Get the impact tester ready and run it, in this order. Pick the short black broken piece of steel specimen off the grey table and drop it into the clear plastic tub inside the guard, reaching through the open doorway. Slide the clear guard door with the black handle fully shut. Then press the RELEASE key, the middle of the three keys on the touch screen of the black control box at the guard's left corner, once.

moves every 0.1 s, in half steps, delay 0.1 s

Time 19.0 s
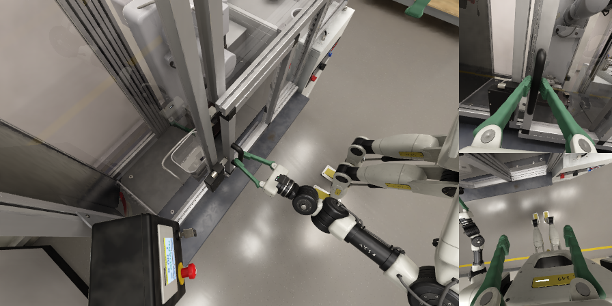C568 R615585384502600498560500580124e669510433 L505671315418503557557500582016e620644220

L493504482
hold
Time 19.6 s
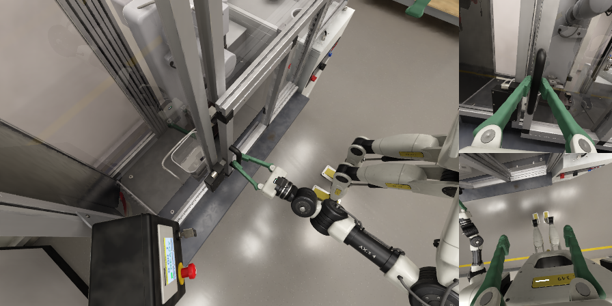C568 R615585384502600498560500580124e669510433 L504671314417503556556500583016e619643219

hold
L505500496
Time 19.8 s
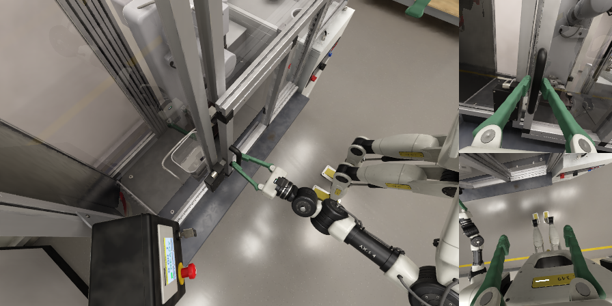C568 R615585384502600498560500580124e669510433 L504672313417503555555500583027e620644220

L516494489
L528486476500498500460
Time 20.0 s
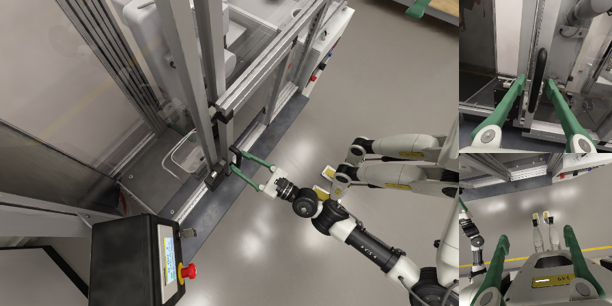C568 R615585384502600499560500580124e669510433 L505671313417503555555500583045e620644219

L533474452500496500460
L530460430499490502460
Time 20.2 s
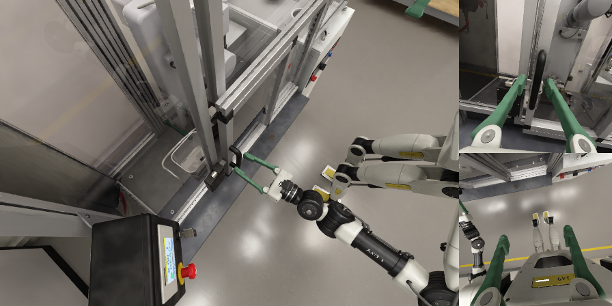C568 R615585384502600498560500580124e669510433 L509669309416503554554499584040e623642217

L511446418500484503466
L489434417502480501500e527452470
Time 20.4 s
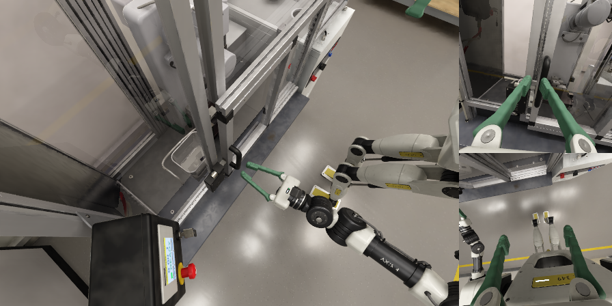C568 R615585384502600498560500580124e669510433 L511665301414503551551500586013e628636213

L480426420502480501500
L479420424500480503500
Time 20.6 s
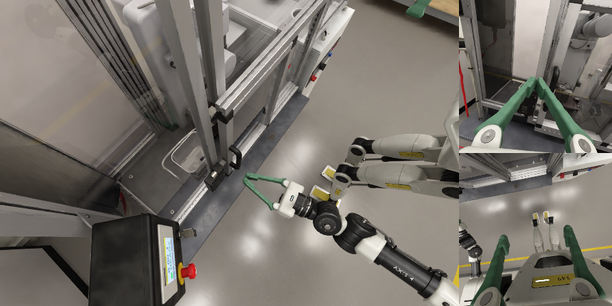C568 R615585384502600498560500580124e669510433 L510657292410503544544500590000e631631210

L482416424500480503500
L483416425500480503500
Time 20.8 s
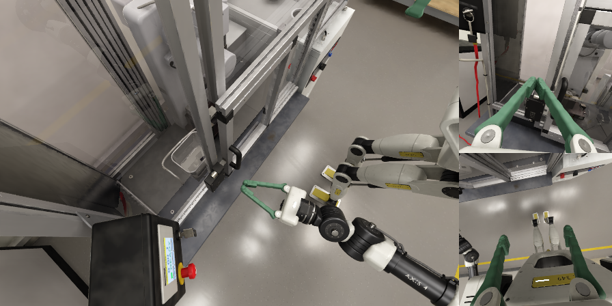C568 R615585384502600498560500580124e669510433 L508648284408502538538500593000e633625207

L482416427500480503500
L483416430500480503500e520464487
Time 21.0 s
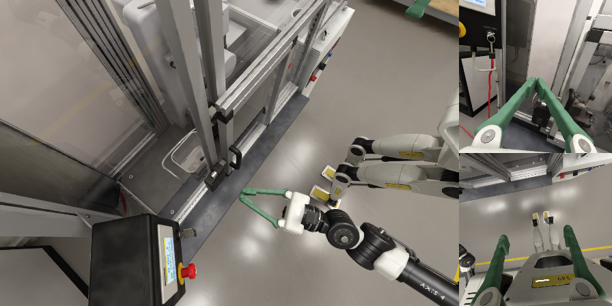C568 R615585384502600498560500580124e669510433 L506639276405502531531500595000e636621205

L481414428502480504500e515460486
L478416429502478501500e508462489
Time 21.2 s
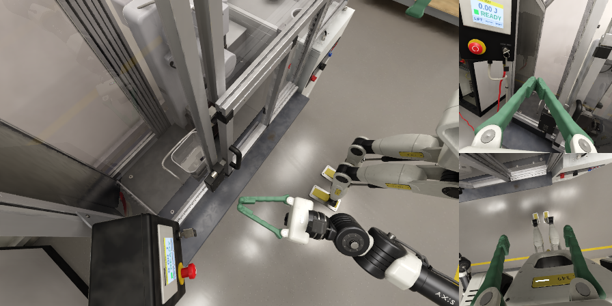C568 R615585384502600498560500580124e669510433 L504630268403501525525500597000e638616203

L470418430502478501500e497466490
L463420432500478503500e486470492
